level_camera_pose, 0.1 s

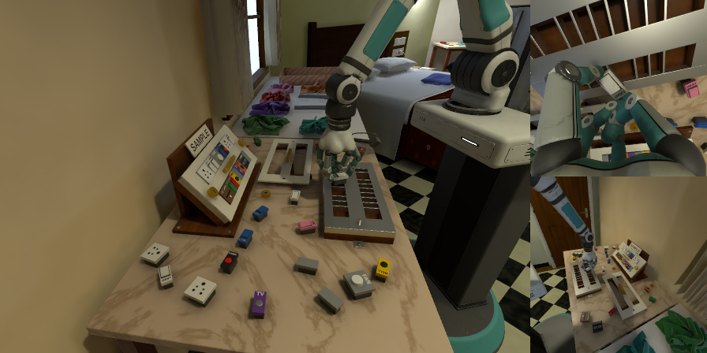R 187 421 710, 0 100 1, -98 0 -21, 35, tips 0 -47 147, -20 7 91, 9 12 147, -9 12 147, 14 4 118. Base. Camera 1294, -2 51 86, 100 5 0
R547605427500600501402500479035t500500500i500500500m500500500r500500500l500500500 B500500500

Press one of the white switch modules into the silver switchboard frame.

R545605418500600500400500506020t500507499i500499502m500496498r500496498l503501496
